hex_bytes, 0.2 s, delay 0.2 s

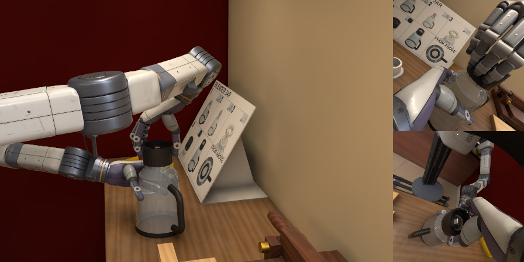R -97 344 995, 0 100 0, -100 0 7, 67, tips 15 6 124, 21 88 125, 4 88 126, -13 85 122, -28 87 109. L -98 444 1003, 72 34 -61, -65 1 -76, 96, tips 15 16 122, 21 -99 126, 4 -97 126, -12 -98 123, -28 -92 108. Base. Camera 541, 0 29 96, 100 2 0

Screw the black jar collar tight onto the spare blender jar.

80380480480C80FD077FC8169887B37F972C7ED80179D7E78008008008008008008008008008008008001E9800800800800800800800800800800800800800800800800800800
